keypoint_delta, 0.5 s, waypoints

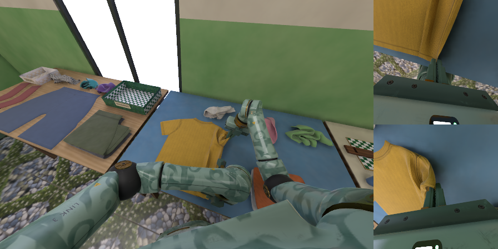R 226 541 390, -16 98 7, 93 18 -32, 3. L 93 557 114, -18 98 5, 93 18 -32, 2. Base. Head -14 49. Camera 1378, 0 75 66, 100 0 0

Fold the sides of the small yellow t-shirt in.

R521524495490499500498501497 L513513495500500500492497503 B500500500 E499500
